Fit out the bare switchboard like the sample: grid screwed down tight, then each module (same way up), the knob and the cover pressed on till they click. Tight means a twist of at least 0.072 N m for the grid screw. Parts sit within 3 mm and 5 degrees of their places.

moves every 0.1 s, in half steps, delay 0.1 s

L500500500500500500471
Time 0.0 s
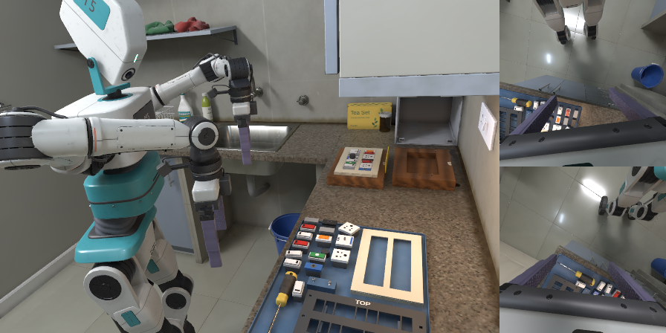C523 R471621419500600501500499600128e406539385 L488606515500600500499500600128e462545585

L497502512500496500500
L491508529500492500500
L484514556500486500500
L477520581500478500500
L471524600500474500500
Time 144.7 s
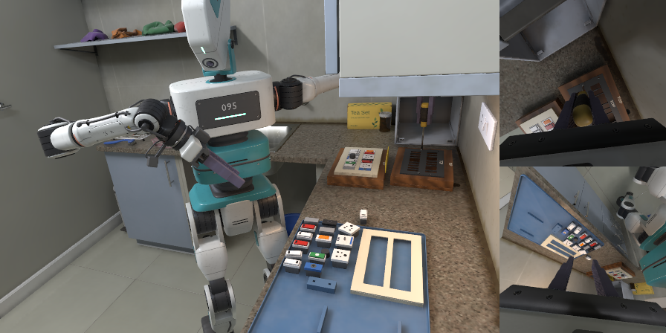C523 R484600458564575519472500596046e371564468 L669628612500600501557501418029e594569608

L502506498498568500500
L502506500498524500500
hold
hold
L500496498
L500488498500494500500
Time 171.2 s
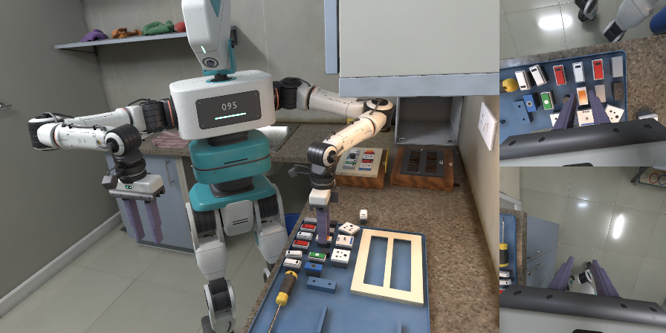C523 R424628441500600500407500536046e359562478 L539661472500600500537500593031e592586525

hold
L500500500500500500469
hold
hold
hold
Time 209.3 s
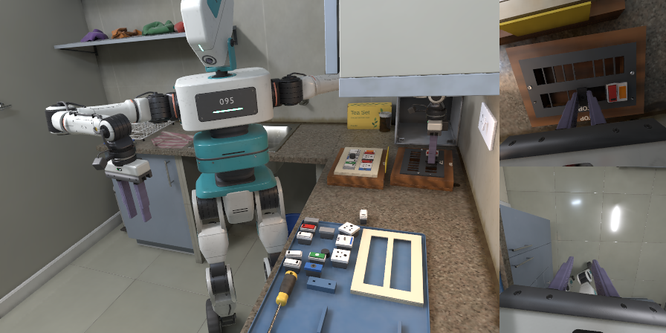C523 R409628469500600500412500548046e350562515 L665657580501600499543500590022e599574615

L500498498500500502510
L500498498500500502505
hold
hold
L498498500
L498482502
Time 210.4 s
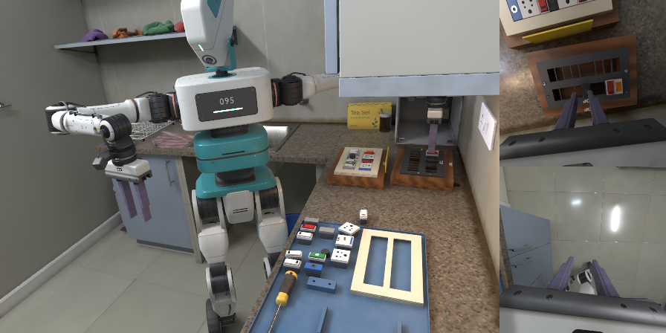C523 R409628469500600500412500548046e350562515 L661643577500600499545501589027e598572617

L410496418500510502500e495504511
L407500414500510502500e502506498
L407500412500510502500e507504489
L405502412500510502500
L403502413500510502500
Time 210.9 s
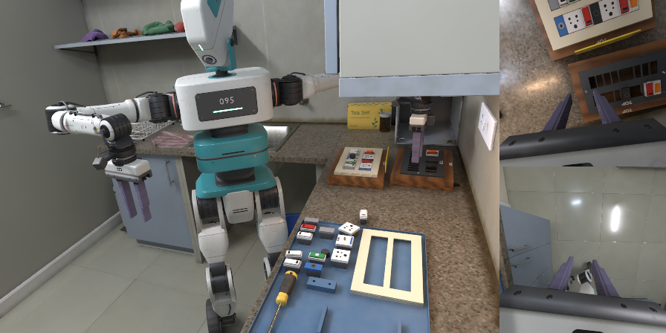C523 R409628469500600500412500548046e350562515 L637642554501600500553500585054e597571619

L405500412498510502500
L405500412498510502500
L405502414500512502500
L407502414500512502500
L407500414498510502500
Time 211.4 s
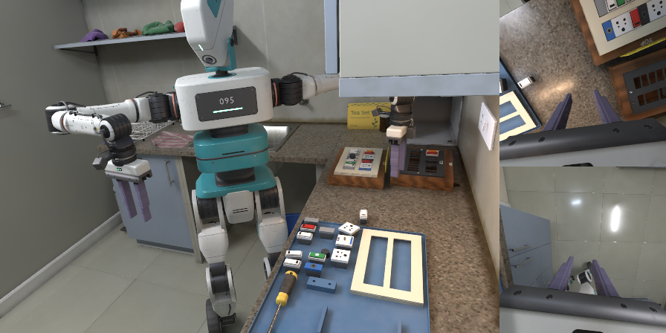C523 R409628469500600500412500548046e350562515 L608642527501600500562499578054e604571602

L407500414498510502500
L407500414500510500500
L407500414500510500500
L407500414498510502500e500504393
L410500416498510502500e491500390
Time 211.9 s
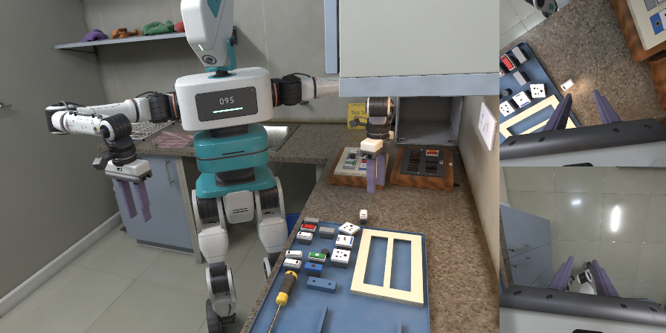C523 R409628469500600500412500548046e350562515 L585642505500600501569499573054e607573580

L410500416498512500500e481498389
L414502419498510500500
L423510428500508500500
L450530453500506500500
L477548478498504502500
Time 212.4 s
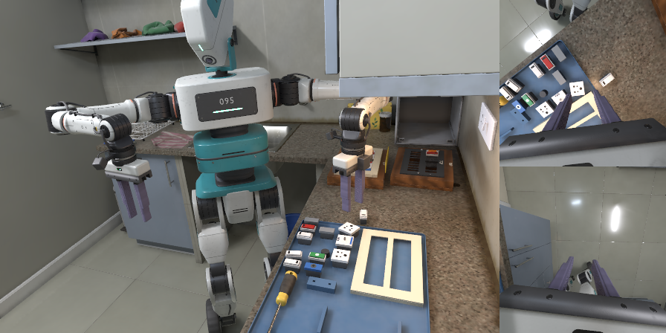C523 R409628469500600500412500548046e350562515 L562644484501600501575499566054e601573550

L493548495
L500538500
L500520500
hold
hold
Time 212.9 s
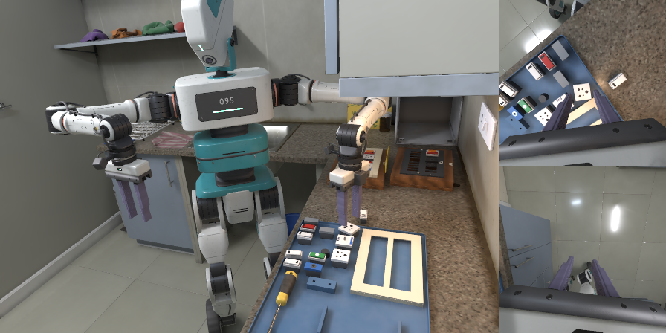C523 R409628469500600500412500548046e350562515 L560653482500600500576500565054e599577546

hold
hold
L500516500
L498532500
L498536500
L500528500
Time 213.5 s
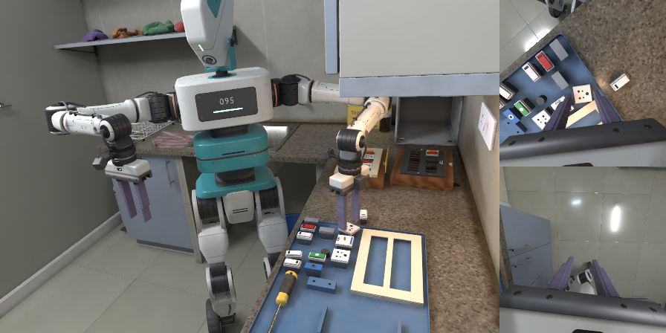C523 R409628469500600500412500548046e350562515 L560658483500600500576500565054e599578546

L500518500
L500510500
hold
hold
L498500500500500500460
L498500500500500500460
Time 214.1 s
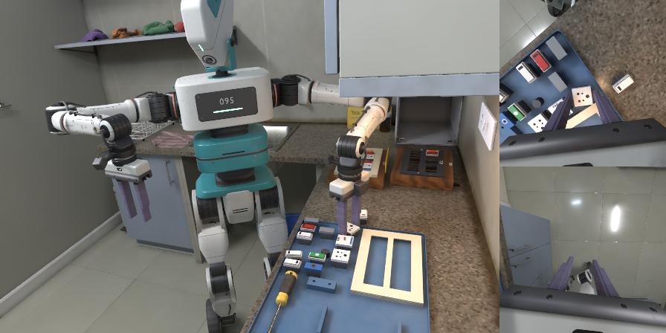C523 R409628469500600500412500548046e350562515 L560662483500600500576500565054e599580546

L500500500500500500460
hold
hold
L500500500500500500490
L500500500500500500490
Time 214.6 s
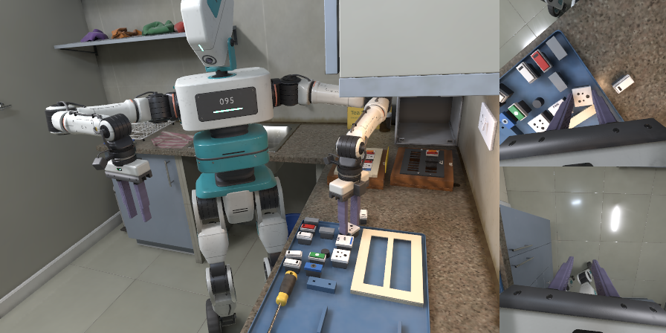C523 R409628469500600500412500548046e350562515 L560662483500600500576500565044e599580546

L500500500500500500490
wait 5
L500480500
L500456500e502476500
L500430500
L504412504
L518414516500504500500
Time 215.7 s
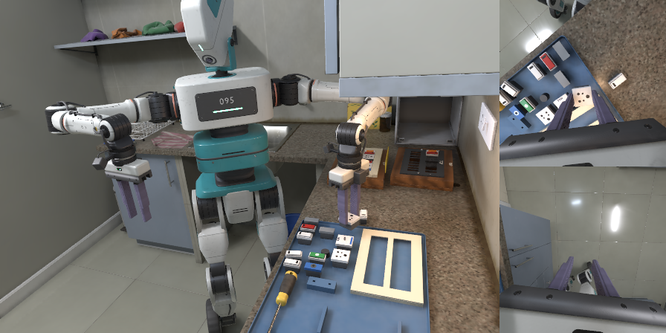C523 R409628469500600500412500548046e350562515 L560650483500600500576500565044e599576546

L534428534500512500500
L561458559502518500500
L582486579502524498500
L591500588500528500500
L593502590500528500500
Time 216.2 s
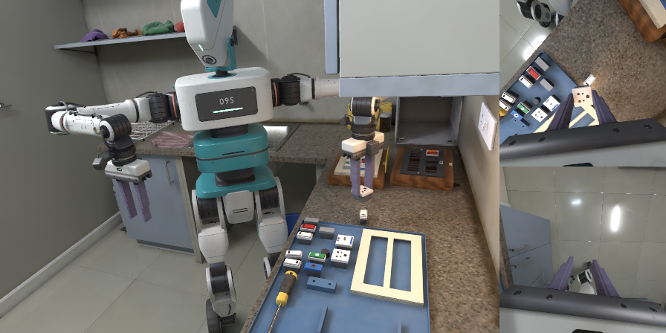C523 R409628469500600500412500548046e350562515 L575637498500600499585500552044e605572563

L591500588502528500500
L591500588502528498500
L591500588502528498500
L593500588502528498500e483502593
L593500588502528500500e478506585
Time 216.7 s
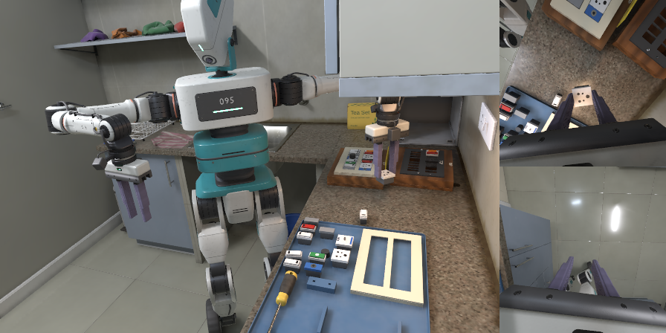C523 R409628469500600500412500548046e350562515 L601637523500600499596500527044e606571596

Re498502500 L591500588502528500500e475506575
L591500588500528498500
L593500586500530498500
L593500588502530498500
L593500586502528498500
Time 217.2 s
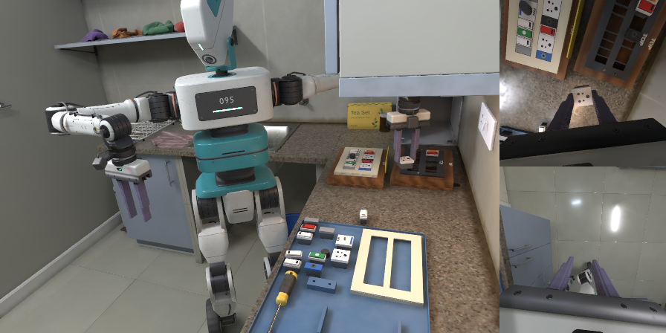C523 R409628469500600500412500548046e350562515 L627637548499600499600501500044e599572616

L593500586500528498500e485504524
L591500588500530498500e490506515
L591500588502528498500e497502506
L593500586502528498500
L592498584502528498500
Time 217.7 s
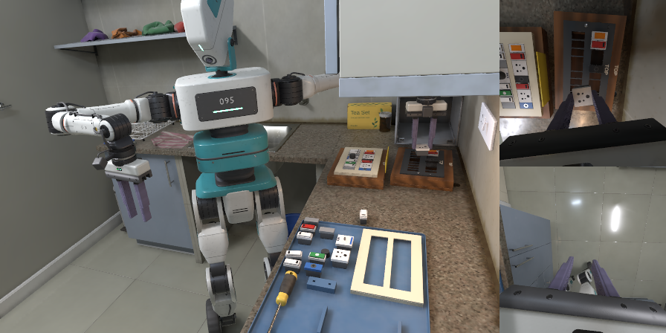C523 R409628469500600500412500548046e350563515 L652637573499600500597501474044e595572622

L586502579500528498500
L563522557500520496500
L536542530502510496500
L515544508
L504536500
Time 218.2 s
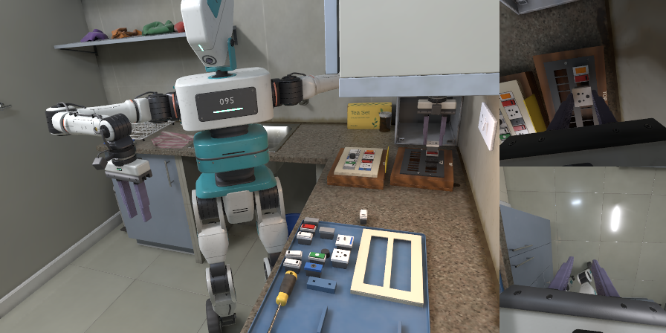C523 R409628469500600500412500548046e350563515 L669645589500600500590500457044e599573616

L500520498500502500500
L500506498
hold
hold
hold
L500512500
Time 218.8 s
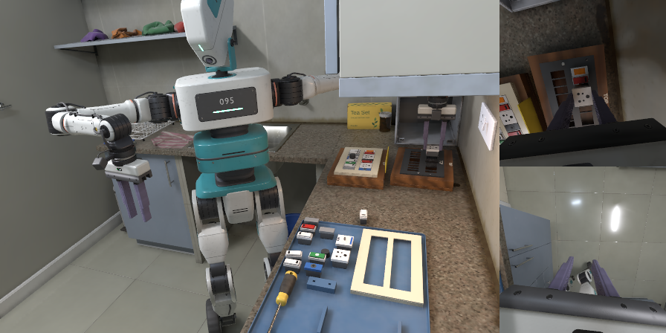C523 R409628469500600500412500548046e350563515 L669647588500600500590500457044e599574615

L500526498
L502528498
L500520500
L500510500
L500504500
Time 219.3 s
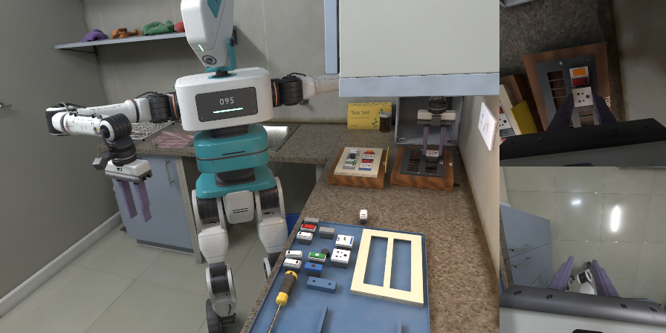C523 R409628469500600500412500548046e350563515 L669653588500600500590500457044e599575615

hold
hold
L500510500
L500520500
L500524498
L500524500
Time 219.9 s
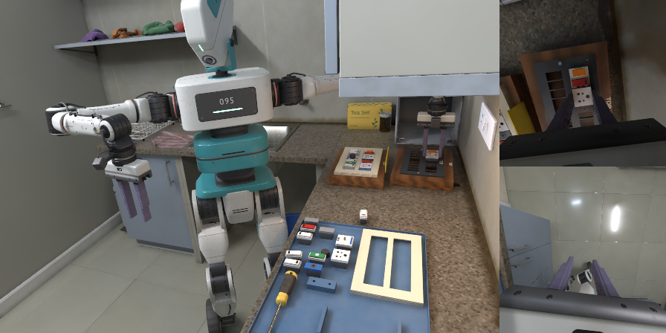C523 R409628469500600500412500548046e350563515 L669655588500600500590500457044e599575614

L500524500
L500530500
L500532500
L500530500
L500516500
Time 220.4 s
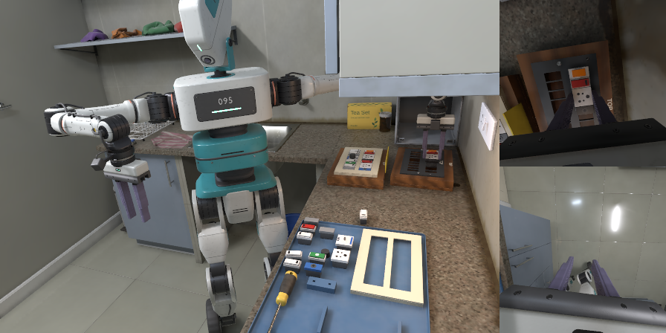C523 R408628469501600500412500548046e350563515 L669657588500600500590500457044e600576613

L500504500
L500500500
hold
hold
L500500498500502500510
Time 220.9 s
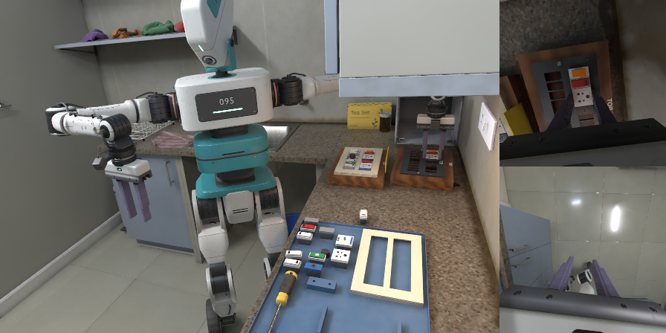C523 R409628469500600500412500548046e350563515 L669657588500600500590500457044e599575614

L500500498500502500505
hold
hold
L500498500
L500480502
L498458500
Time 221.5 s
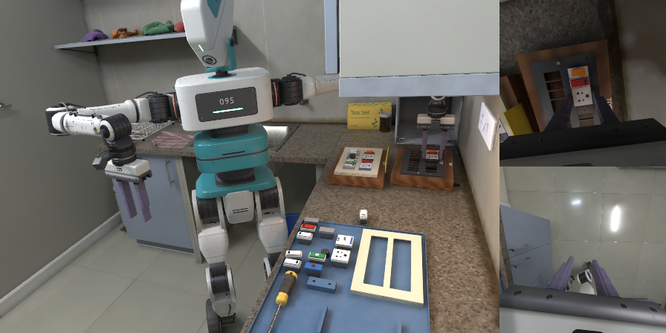C523 R409628469500600500412500548046e350563515 L669655588500600500590500456049e599575614

L489440493500496500500
L476432481500490500482e490490521
L446454456500480500500e485496530
L417484429500468502500e478500535
L402498417500462502500e483502526
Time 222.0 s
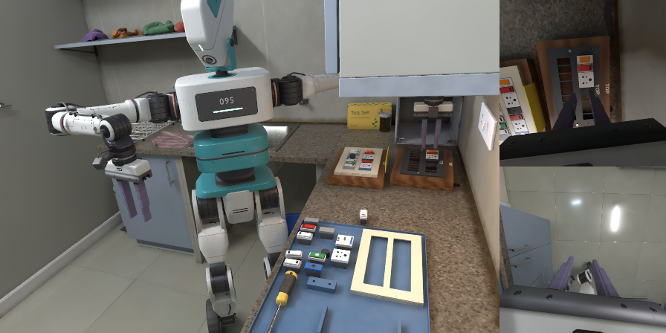C523 R409628469500600500412500548046e350563515 L660642581501600500594499467031e597573620

L397500415498462502500e490500517
L395502416498462502500e496500504
L395502416498462502500e504500496
L397502415498462502500e510504483
L397502413498462504500
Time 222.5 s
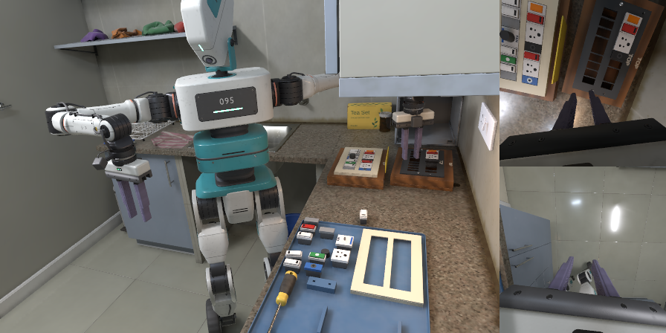C523 R409628469500600500412500548046e350563515 L632642558501600500600499502031e594573623

L397502413498462504500
L395502414500462502500
L395500416500462502500
L398500417498462502500
L399502415498462502500
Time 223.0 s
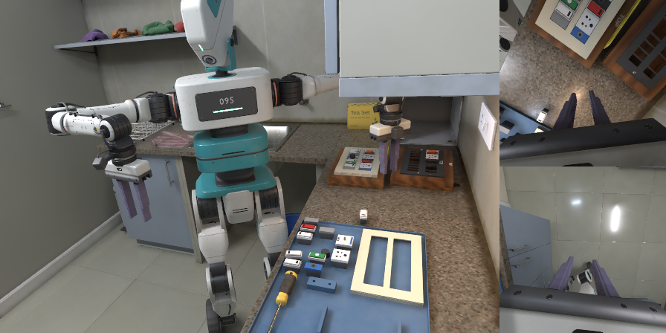C523 R409628469500600500412500548046e350563515 L601642532501600500591499541031e603572607

L399502415498462502500
L400500417498462502500
L398500417500462502500
Re500502500 L400500417500462502500e502498377
L400500417498462502500e489496376
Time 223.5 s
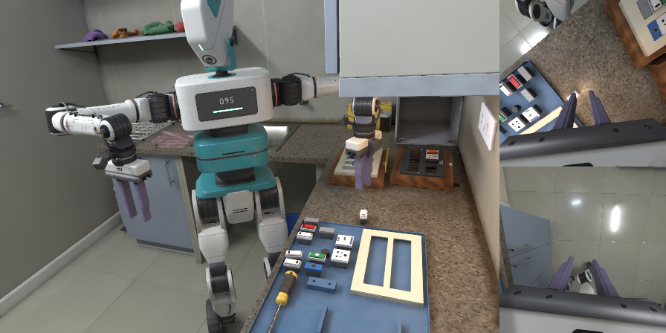C523 R409628469500600500412500548046e350563515 L576642510501600501573499568031e607572582

Re500492502 L400498417498462502500e480496378
L400500419498462502500e465498377
L406502420498462500500e456498386
L413508428498466500500
L442528452498478500500
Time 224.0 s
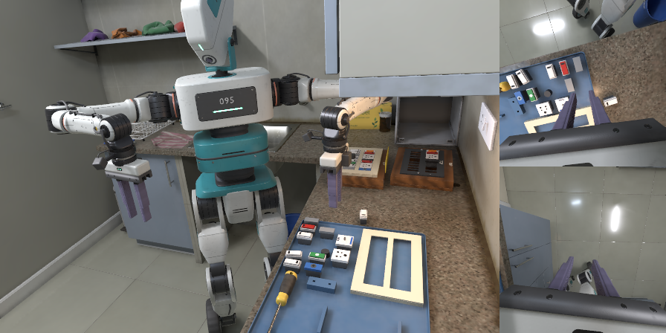C523 R409628469500600500412500548046e350561515 L549643488500600501544499590031e600571547

L473548477498490502500
L493550493
L500540498
L500522500
hold
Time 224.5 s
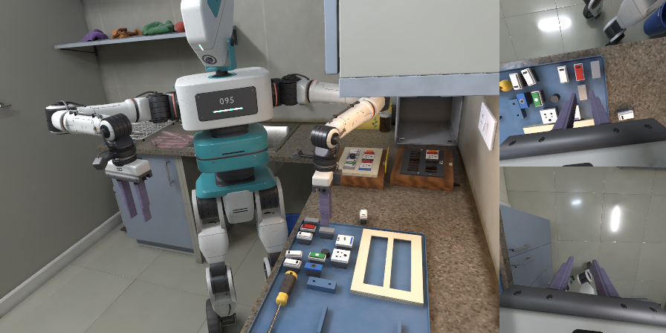C523 R409628469500600500412500548046e350561515 L543653483500600500537500593031e594576537

hold
hold
hold
L502516498
L502532498500502498500
L500534500
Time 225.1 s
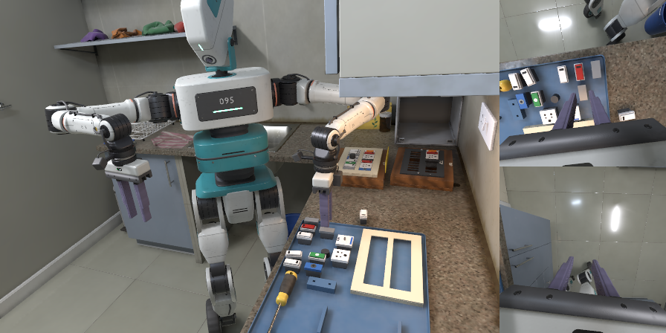C523 R409628469500600500412500548046e350562515 L543655483500600500538501593031e594577537

L500528500
L500520500
L500510500
L500504500
hold
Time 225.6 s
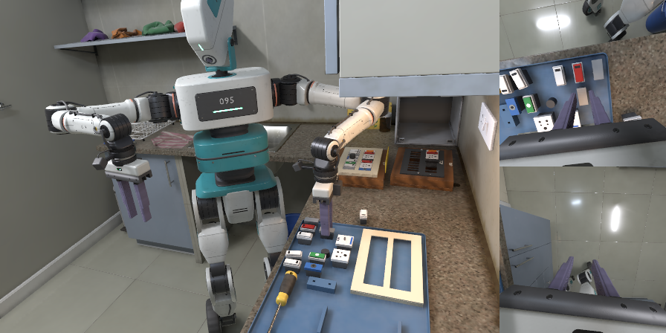C523 R409628469500600500412500548046e350562515 L543662483500600500538500592031e593580537

hold
L500500500500500500469
hold
hold
hold
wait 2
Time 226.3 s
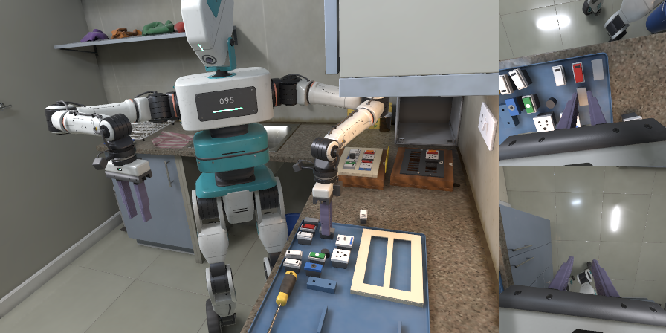C523 R409628469500600500412500548046e350562515 L543662483500600500538500592022e593580537

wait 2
L500480500
L500456500e502476500
L500432500e504464502
L502416502
L516412514
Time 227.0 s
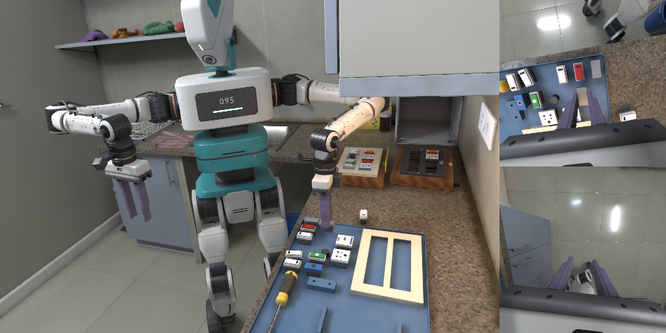C523 R409628469500600500412500548046e350562515 L543650483500600499538501592022e594573538

L532424532
L555456558
L578486579
L587500588502502500500
L589502588
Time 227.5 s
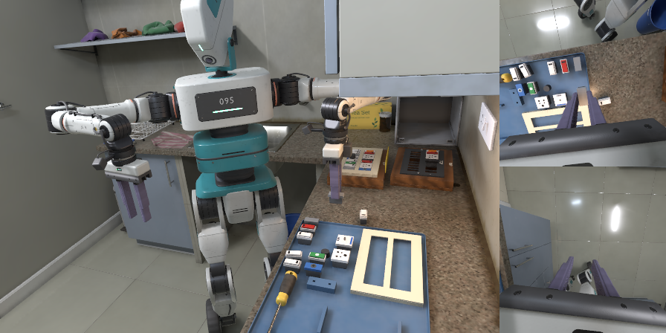C523 R409628469500600500412500548046e350562515 L555637495500600499538501592022e603570554

L589502588
L587502590502502500500
L587500590
L589500588
Re500498500 L589500588e473510616
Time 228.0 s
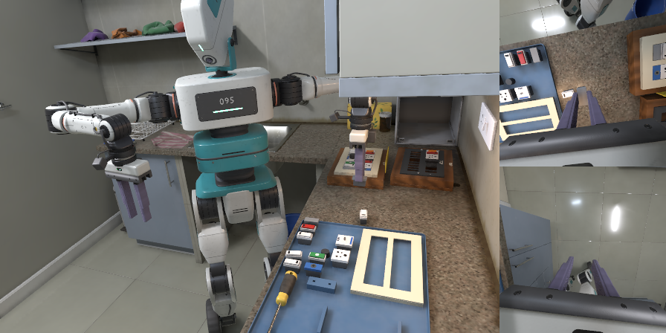C523 R409628469500600500412500548046e350562515 L580637520500600499540501592022e607572591

L587500588502502498500e466514607
L587500586e461508597
L589500588e458506586
L589500588502502500500e458504573
L589500588e461506559
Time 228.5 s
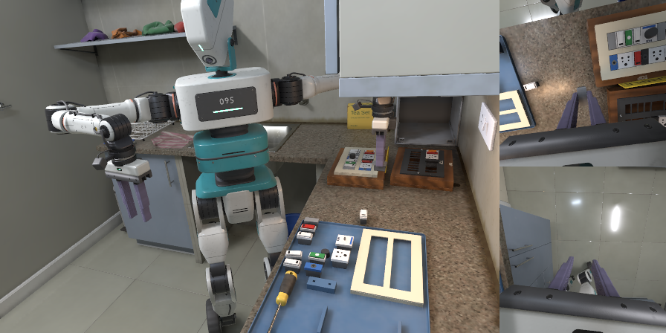C523 R409628469500600500412500548046e350561515 L604637545500600500541500591022e596574620

L589500588
L587502588500502498500
L589500588
L589498588e484502518
L589500588502502498500e491504509
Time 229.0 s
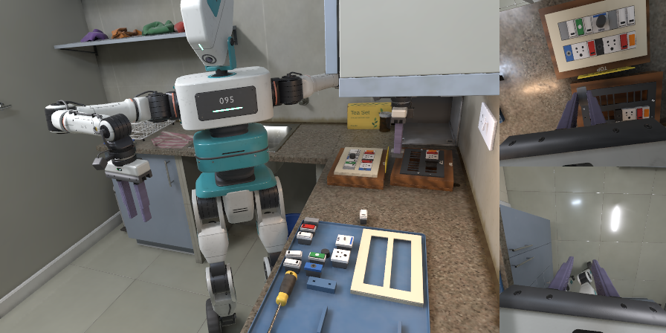C523 R409628469500600500412500548046e350561515 L628637570499600499542501591022e587574633

Re500504500 L589500586e500498498
L586502584e507492493
L582506577e513496486
L556524552502502498500e514504484
L529544525
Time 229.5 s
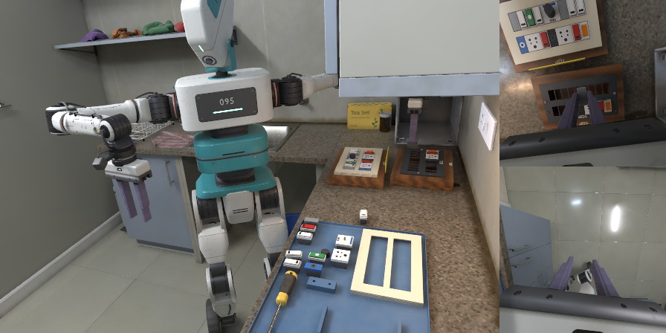C523 R409628469500600500412500548046e350562515 L652638594499600499543501590022e587574632

L513546505
L504536500
L500518498
L500506498
hold
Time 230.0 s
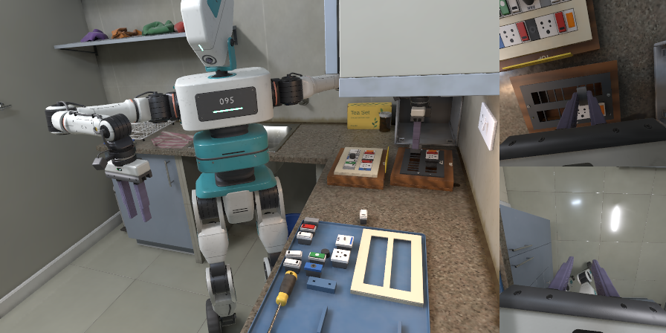C523 R409628469500600500412500548046e350562515 L656648598500600500544500590022e588577631

hold
hold
L498512500
L498526498
L500526498
L500520500
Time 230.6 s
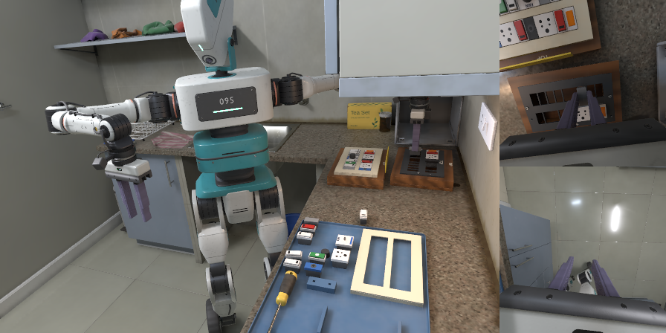C523 R409628469500600500412500548046e350562515 L655651598500600500544500590022e588577631

L500514500
hold
hold
L500506500
L500496500
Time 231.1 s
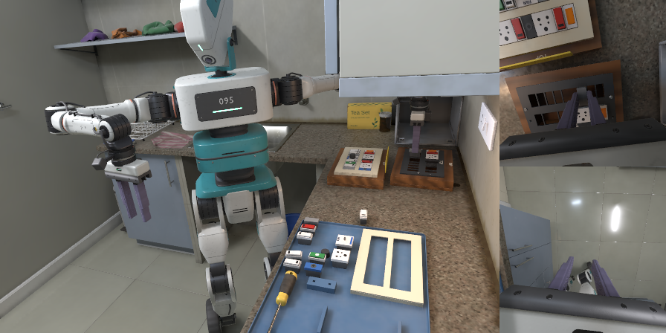C523 R409628469500600500412500548046e350562515 L655652598500600500544500590022e589578630

L500486500
L498482502
L498488500500498500500
L500496500
L502500500500500500500
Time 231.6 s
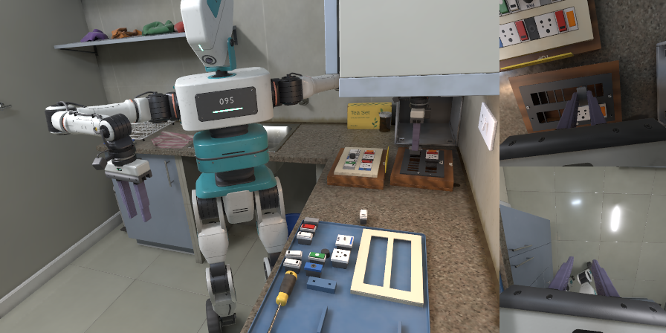C523 R409628469500600500412500548046e350562515 L655649598500600500543500590022e588577631

hold
L500500500
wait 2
L500510500
L500518502
L500520500
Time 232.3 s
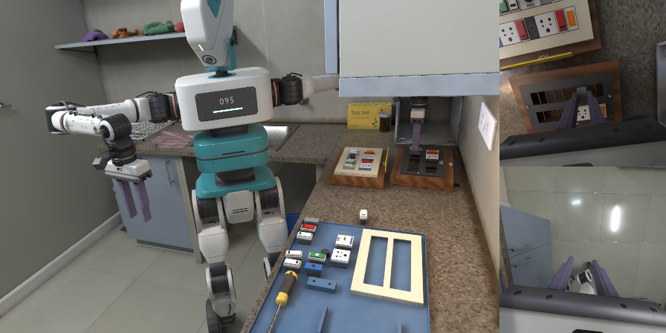C523 R409628469500600500412500548046e350562515 L655650598500600500543500590022e588577631

L500516500
L500512500
hold
hold
L500502500
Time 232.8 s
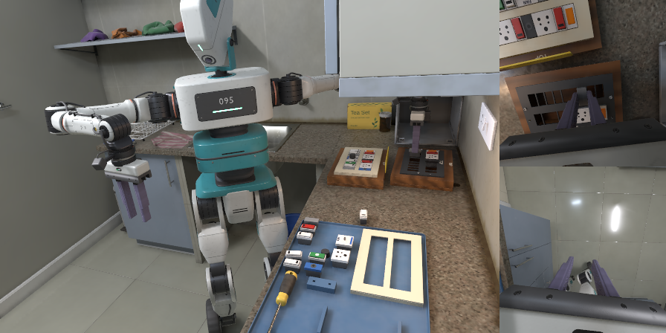C523 R409628469500600500412500548046e350562515 L655652598500600500543500590022e589577630

L500494500
L500484500
L500480500
L500488500
hold
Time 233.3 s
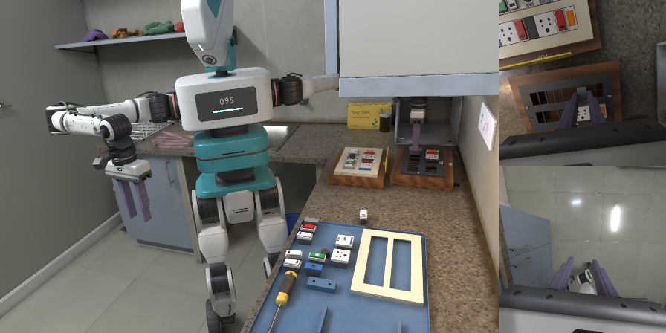C523 R409628469500600500412500548046e350562515 L656649598500600500543500590022e588577631

hold
hold
hold
L500508498
L502516498
L502520500
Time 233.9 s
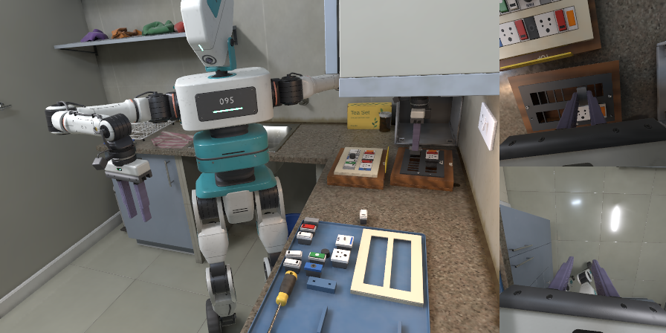C523 R409628469500600500412500548046e350562515 L656650598500600500543500590022e588577631

L500516500
L500508500
hold
hold
hold
L500512500
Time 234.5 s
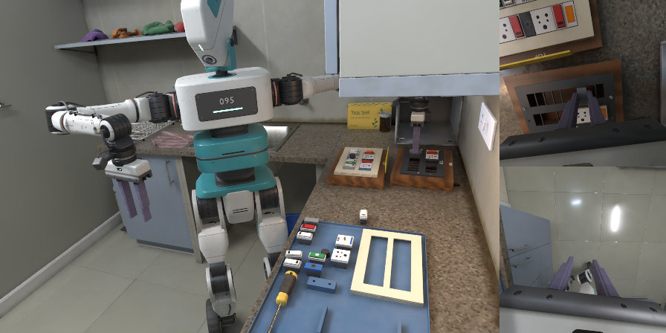C523 R409628469500600500412500548046e350562515 L656653598500600500543500590022e589577630

L498522500e502512498
L498526500e500516498
L498530500
L498530500
L500536500
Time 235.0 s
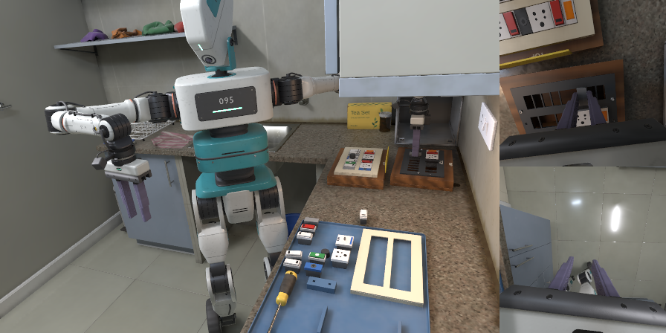C523 R409628469500600500412500548046e350562515 L656656598501600500543500590022e589579630

L498532500
L498524500
L498512500
L498498500
L498496500
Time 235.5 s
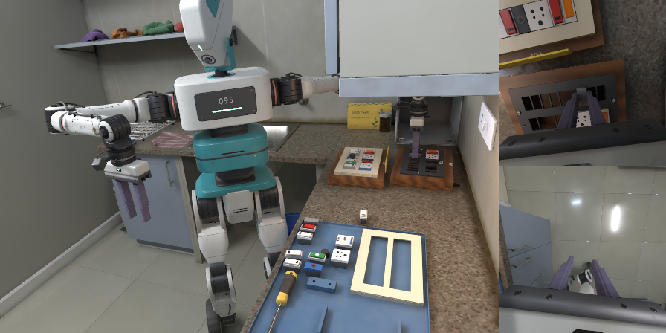C523 R409628469500600500412500548046e350562515 L656657598501600500543500590022e589580630

hold
hold
hold
L500500500500500500500
hold
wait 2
